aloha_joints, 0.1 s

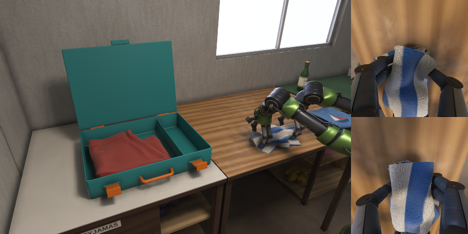R joints -40 28 81 -31 -84 -129, 564 111 29, -2 0 -100, -97 26 2, 50, tips 0 -33 145, 12 34 146, -12 34 146. L joints 10 19 95 23 -81 146, 621 277 30, -2 1 -100, 89 -45 -2, 50, tips 0 33 145, 12 -34 146, -12 -34 146. Torso joints 555. Base. Camera 183 1156 620, 67 -58 -46, -65 -76 -1
[0.177, 0.331, 1.650, 0.393, -1.417, 2.551, 0.39, 0.000, 0.033, 0.145, 0.012, -0.034, 0.146, -0.012, -0.034, 0.146, -0.694, 0.481, 1.416, -0.541, -1.473, -2.253, 0.40, 0.000, -0.033, 0.145, 0.012, 0.034, 0.146, -0.012, 0.034, 0.146, 0.555, 0.000, 0.000, 0.000]

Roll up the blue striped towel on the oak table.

[0.176, 0.333, 1.655, 0.391, -1.424, 2.554, 0.31, 0.000, 0.028, 0.144, 0.012, -0.028, 0.146, -0.012, -0.028, 0.146, -0.694, 0.483, 1.420, -0.541, -1.478, -2.257, 0.32, 0.000, -0.028, 0.145, 0.012, 0.029, 0.146, -0.012, 0.029, 0.146, 0.555, 0.000, 0.000, 0.000]
